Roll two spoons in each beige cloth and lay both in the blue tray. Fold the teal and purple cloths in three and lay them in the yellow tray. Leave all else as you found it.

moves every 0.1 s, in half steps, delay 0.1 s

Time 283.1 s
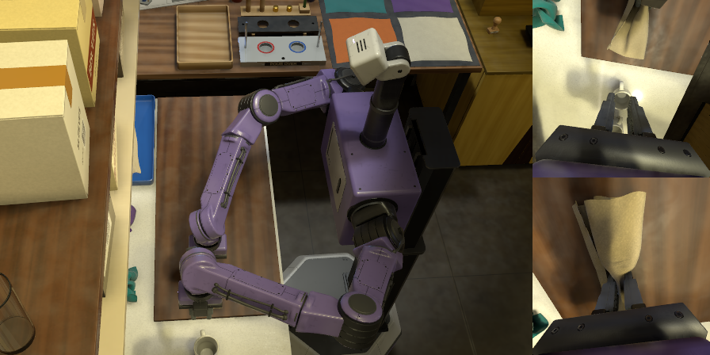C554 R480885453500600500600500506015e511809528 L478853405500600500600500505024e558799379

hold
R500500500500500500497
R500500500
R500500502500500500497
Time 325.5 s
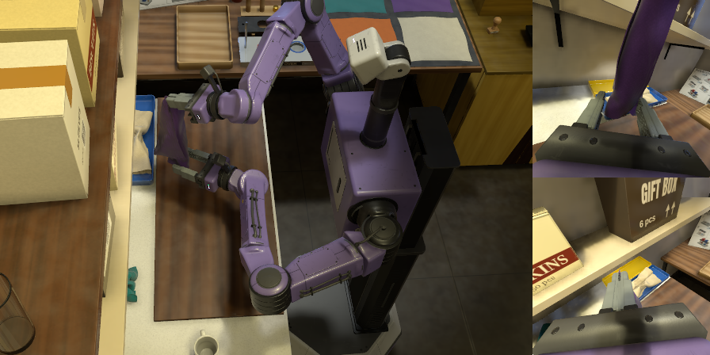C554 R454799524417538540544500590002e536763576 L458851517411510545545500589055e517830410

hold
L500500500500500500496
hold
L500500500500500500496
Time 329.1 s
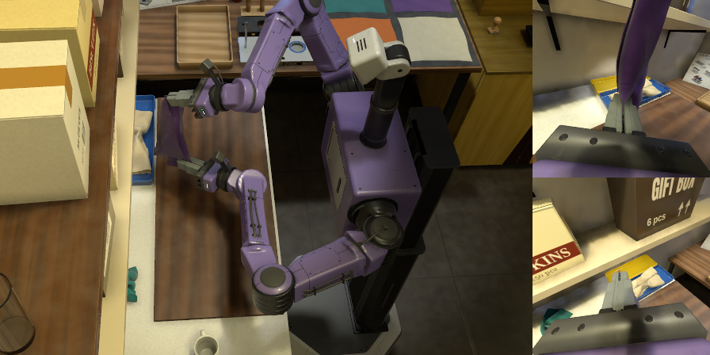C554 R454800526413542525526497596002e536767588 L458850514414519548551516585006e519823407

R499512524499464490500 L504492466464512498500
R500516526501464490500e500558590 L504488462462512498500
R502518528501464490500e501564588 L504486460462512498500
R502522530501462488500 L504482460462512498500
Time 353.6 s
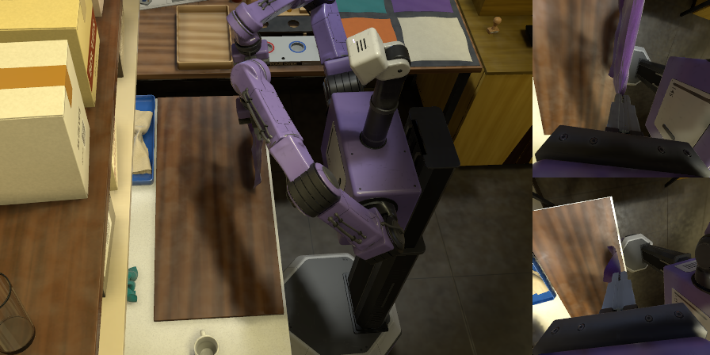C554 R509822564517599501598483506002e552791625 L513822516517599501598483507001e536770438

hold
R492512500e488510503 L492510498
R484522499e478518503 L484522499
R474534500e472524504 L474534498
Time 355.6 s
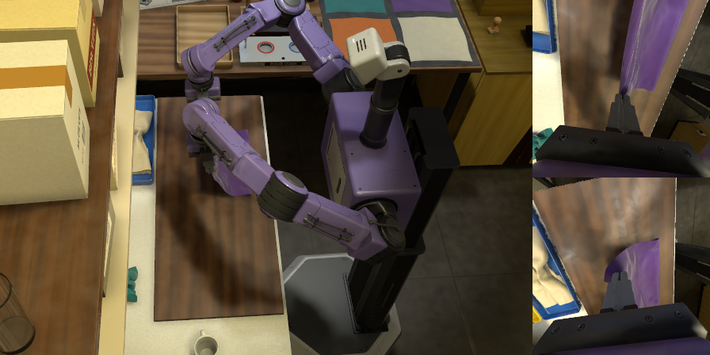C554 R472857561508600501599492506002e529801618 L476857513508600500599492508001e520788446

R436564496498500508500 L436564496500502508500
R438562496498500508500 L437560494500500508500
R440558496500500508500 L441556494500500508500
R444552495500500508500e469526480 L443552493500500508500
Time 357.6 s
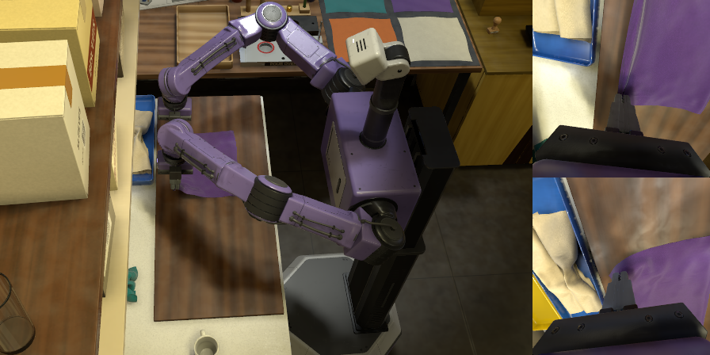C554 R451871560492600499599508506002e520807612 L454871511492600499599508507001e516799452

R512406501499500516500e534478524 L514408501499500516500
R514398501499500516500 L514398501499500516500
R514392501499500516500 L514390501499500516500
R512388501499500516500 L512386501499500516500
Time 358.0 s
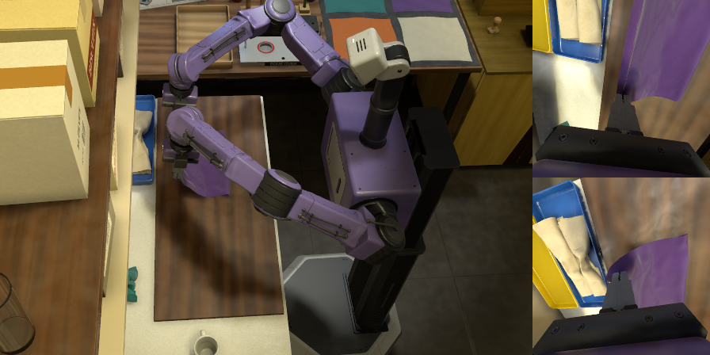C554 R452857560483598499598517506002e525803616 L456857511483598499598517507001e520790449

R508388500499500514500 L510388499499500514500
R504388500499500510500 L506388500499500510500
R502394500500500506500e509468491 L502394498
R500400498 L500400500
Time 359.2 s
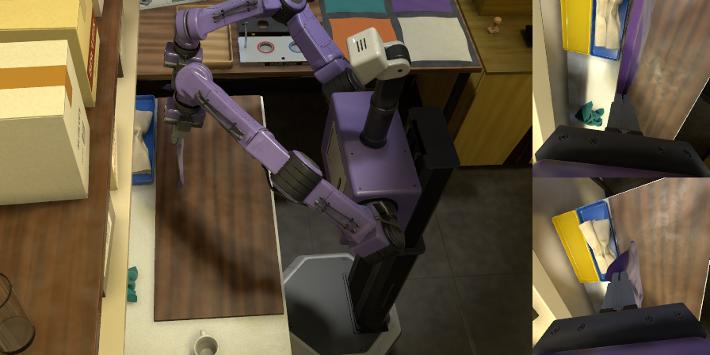C554 R454823560476597498597524505002e529791612 L457823512476597498597524507001e529778452

hold
hold
hold
hold
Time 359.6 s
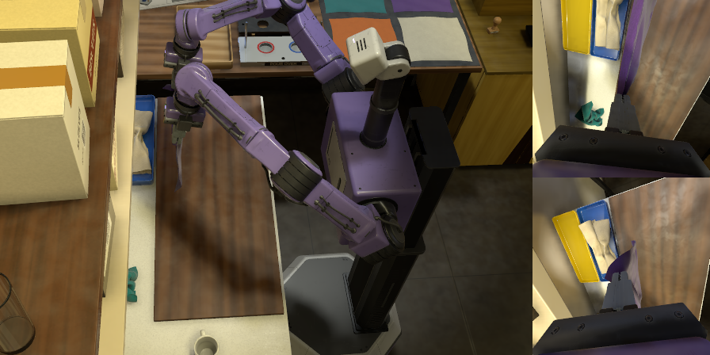C554 R454823560476597498597524506002e529791612 L457823512476597498597524507001e529778452

hold
hold
hold
hold
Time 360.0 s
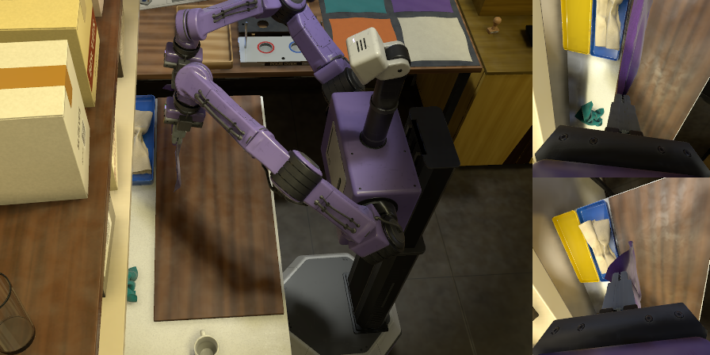C554 R453823560476597498597524506002e529791612 L457823512476597498597524507001e529778452

hold
hold
hold
hold
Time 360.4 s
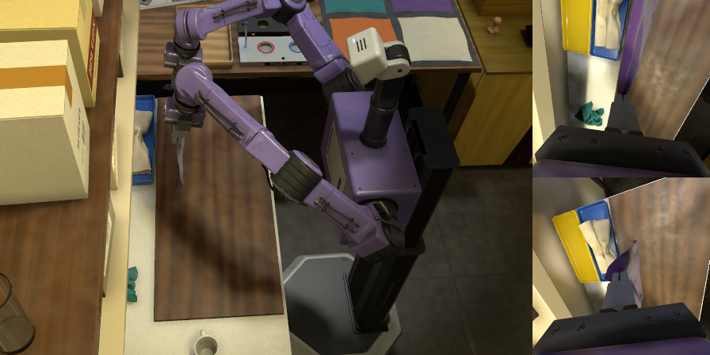C554 R453823560476597498597524506002e529791612 L457823512476597498597524507001e529778452

hold
hold
hold
hold
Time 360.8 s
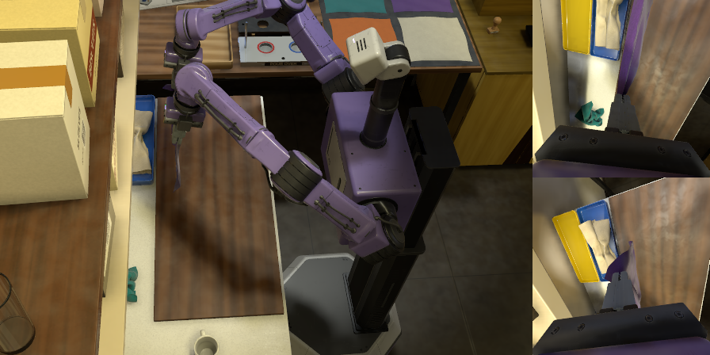C554 R453823560476597498597524506002e529791612 L457823512476597498597524507001e529778452

hold
hold
hold
hold
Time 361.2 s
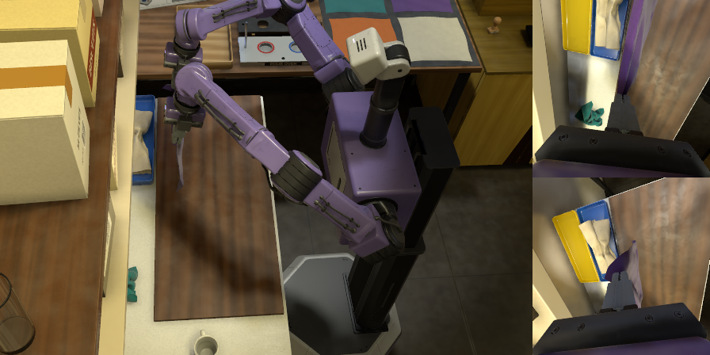C554 R453823560476597498597524506002e529791612 L457823512476597498597524507001e529778452

hold
hold
hold
hold
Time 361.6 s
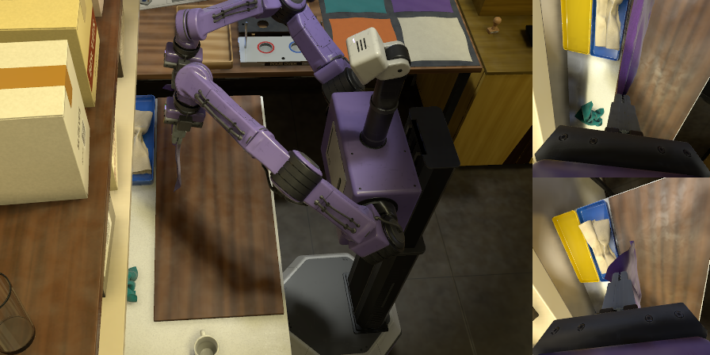C554 R453823560476597498597524506002e529791612 L457823512476597498597524507001e529778452

hold
L500502500
R502512500 L502512500
R504524500 L502526500
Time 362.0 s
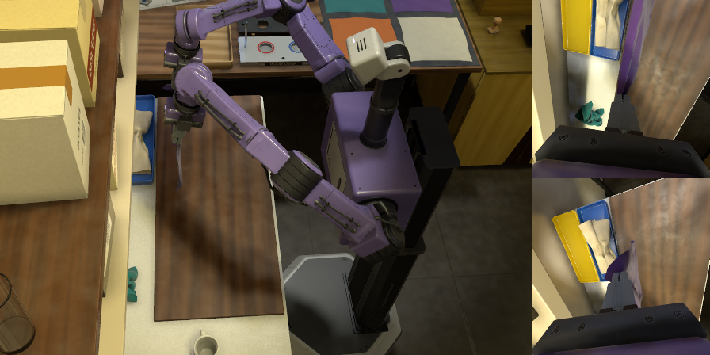C554 R454823560476597498597524506002e529791612 L457823512476597498597524507001e528779452

R506538500 L506538500
R508546502 L508546500e499500486
R514552501 L514550501
R520554501 L520552501
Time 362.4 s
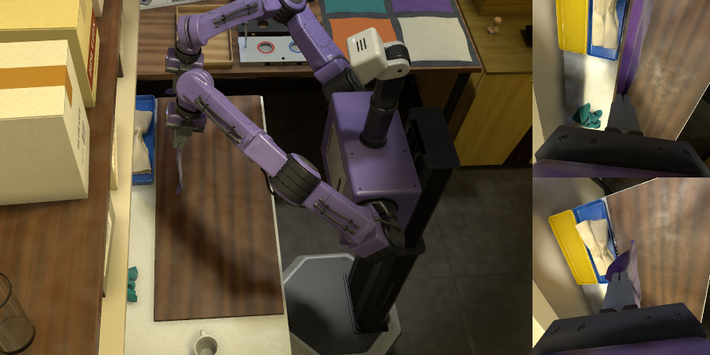C554 R455830560476597498597524506002e530794615 L458830512476597498597524507001e528779450

R530554502500500496500e509528523 L530554502500500496500
R538554504500500494500 L538554502500500494500
R548556503499500490500 L548556503502500492500
R554558503501500490500 L554558505501500490500
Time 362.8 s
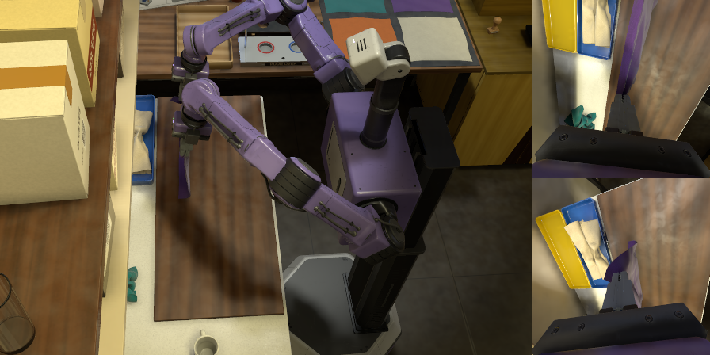C554 R460838560478598498597522506002e532798618 L463838512478598498597522507001e528779447

R558560504501500490500 L560560504501500490500
R560560504501500490500 L560560502501500490500
R562562504501500490500 L562562502501500490500
R562562504501500488500 L562562504501500490500
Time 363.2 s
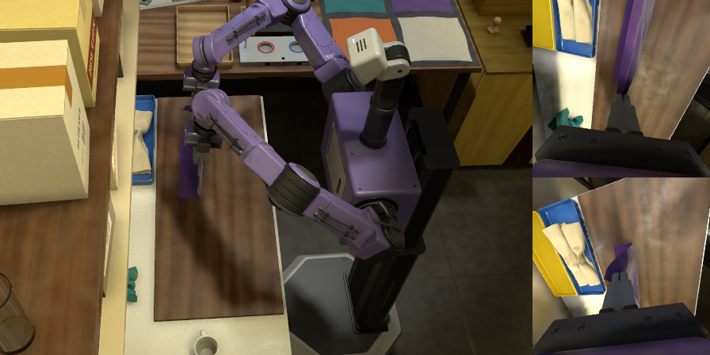C554 R469848561483599499598517506002e535802622 L473848513483599499598517507001e527780444

R564562504501500488500 L564562504501502488500
R564560504499500488500 L564560504499502488500
R564560506499500490500 L564560504499500490500
R564558506499500490500 L564558504499500490500
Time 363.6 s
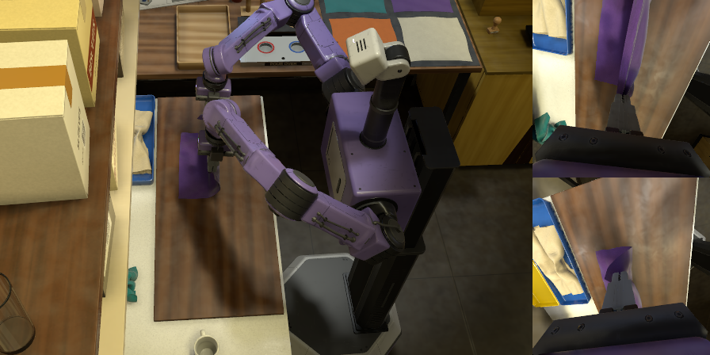C554 R478857562489599499599511506002e539806626 L482857513489599499599511507001e525781442

R564556504501500490500 L564556504501500490500
R562554504501500490500 L562554504501500490500e494508496
R560552502501500490500 L560552502501500490500
R558550504501500488500 L558550502501500490500
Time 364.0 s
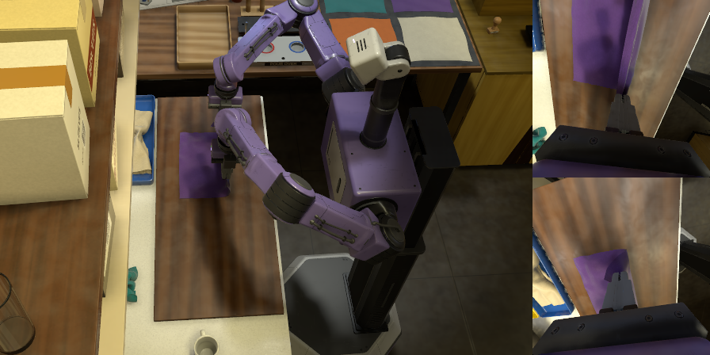C554 R488866562494600500600506506002e542811629 L492866514494600500600506507001e524783441

R556546505501500490500 L556546503501500490500
R552542505501500490500 L552542503501500490500
R548538503 L548538503
R544534503 L546536503
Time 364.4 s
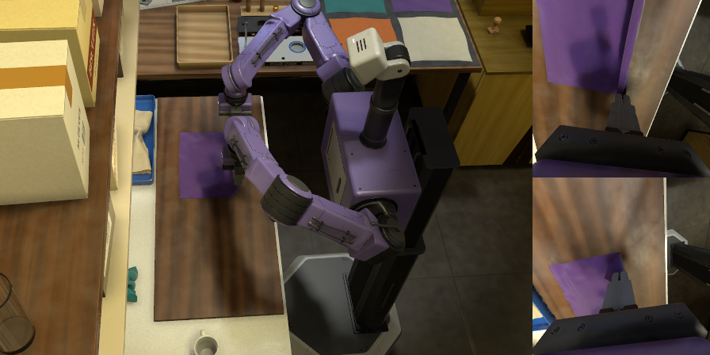C554 R496873563499600500600501506002e545814631 L500873515499600500600501507001e523785440

R540530502 L542532503500500498500
R536526502 L536528502
R526518502 L524518501
L514510501
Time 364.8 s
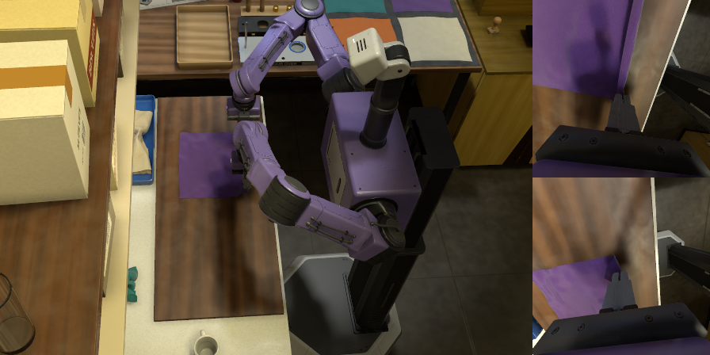C554 R502877564500600500600500506002e549818633 L506877515500600500600500507001e522785441

R506504500 L506504500
hold
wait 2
R494492500 L494492498
R486486499 L486486499
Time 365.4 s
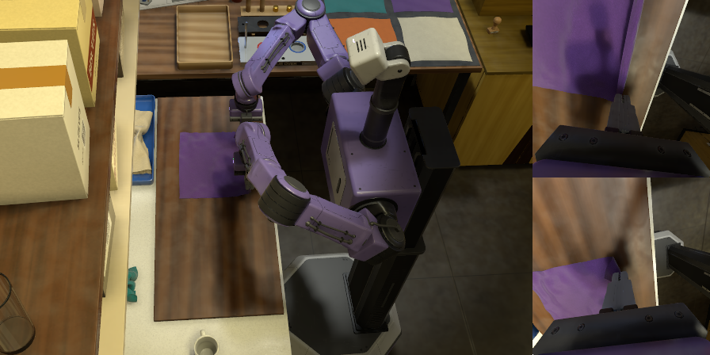C554 R503878564500600500600500506002e549818633 L507878515500600500600500507001e522786441

R478480497 L478478497
R472478498e481486491 L472478498
R466480496e477484489 L466480498
R460484496e473484488 L460484496
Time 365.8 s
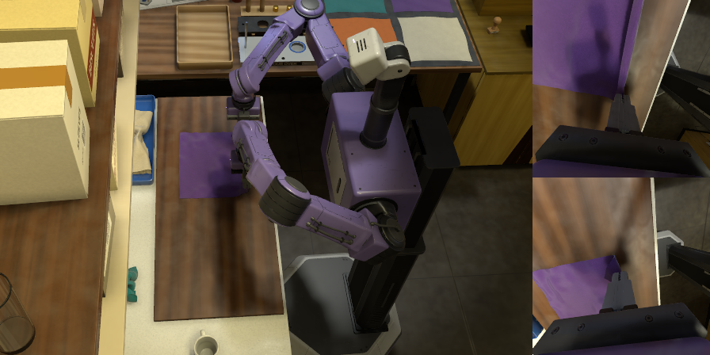C554 R500875563500600500600500506002e547816632 L503875515500600500600500507001e522785440

R454488497 L454488497
R448492495 L448492495
R444494495 L444496495
R442496496 L442498496
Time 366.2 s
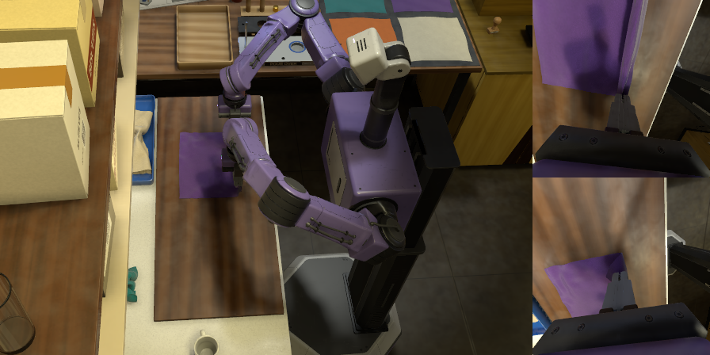C554 R493873563500600500600500506002e542813630 L496873514500600500600500507001e522786441

R438502496 L438502496
R436508494 L436506496
R437516494 L436514494
R442522496 L441522494
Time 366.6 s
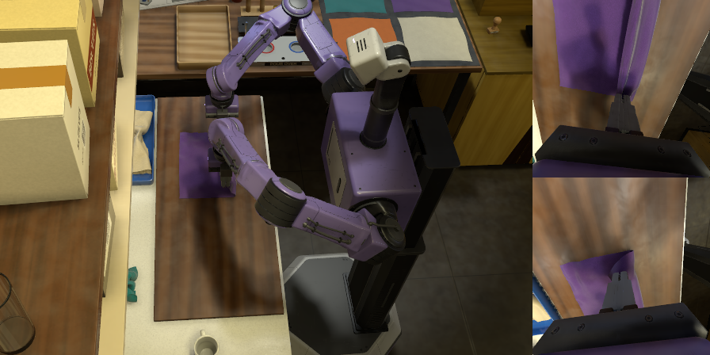C554 R483873562500600500600500506002e535810626 L487873514500600500600500507001e520790442

R456526497 L456526495e489520517
R472528498 L472530498
R490530499 L488530501
R502532502 L502532502
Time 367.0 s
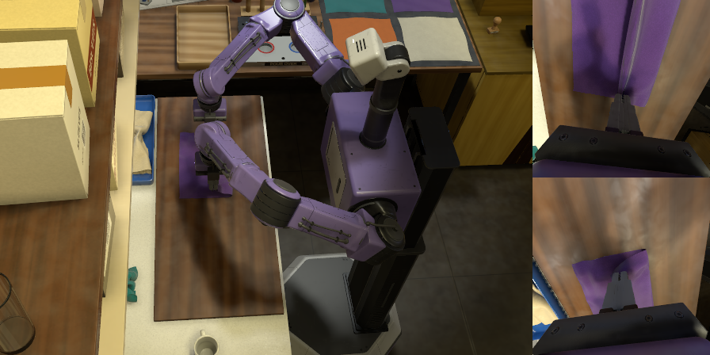C554 R476877561500600500600500506002e531810623 L480877513500600500600500507001e518793444

R510532501 L512532501
R514530501 L516532499
R514522501 L512522499
L508514500
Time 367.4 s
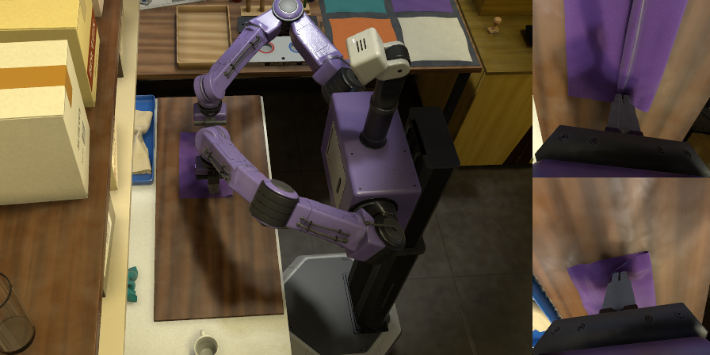C554 R477882562500600500600500506002e532811624 L481882513500600500600500507001e517795445

R504506500
hold
hold
L500500500
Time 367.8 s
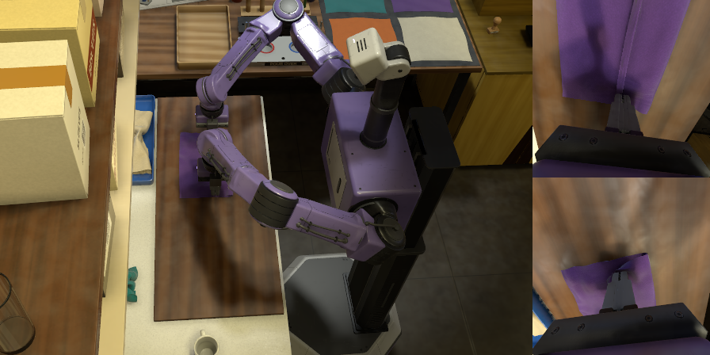C554 R478883562500600500600500506002e532811624 L482883513500600500600500507001e517795444

hold
R500500500500500500510 L500500500500500500507
R498498500500500500507 L498500500
R494498500500500500507 L494500500500500500507
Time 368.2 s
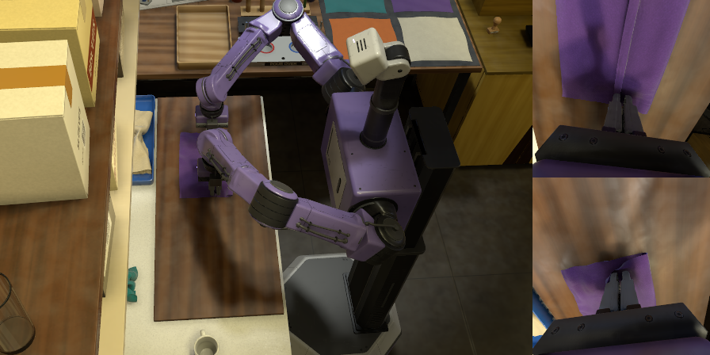C554 R478883562500600500600500506007e532811624 L482883513500600500600500507007e517795444

R492498498 L492500498
R490500499500500500508 L490498499500500500508
R490500499 L490498499
R492500498 L492498498
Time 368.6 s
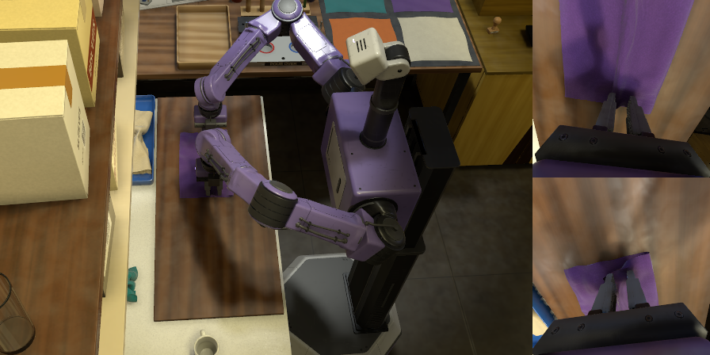C554 R477883562500600500600500506022e531811623 L481883513500600500600500507022e517795445

R494498498e496506498 L494498500
hold
L498500500
hold
